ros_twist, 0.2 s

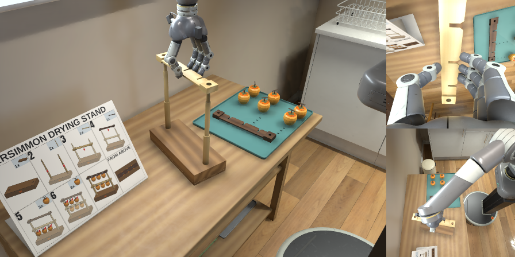R 605 373 1168, 1 -1 -100, -12 -99 1, 39, tips 0 -34 176, 30 28 178, 0 29 178, -30 29 178. Camera -125 995 1622, 61 -54 -58, -66 -75 1

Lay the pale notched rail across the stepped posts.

twist: {linear: {x: -0.003, y: 0.005, z: -0.052}, angular: {x: 0.03, y: 0.04, z: -0.09}}
gripper: {position: 0.024}
thumb: {thumb_x: 0.000, thumb_y: 0.000, thumb_z: 0.000}
index: {index_x: 0.000, index_y: 0.000, index_z: 0.000}
middle: {middle_x: 0.000, middle_y: 0.000, middle_z: 0.000}
ring: {ring_x: 0.000, ring_y: 0.000, ring_z: 0.000}
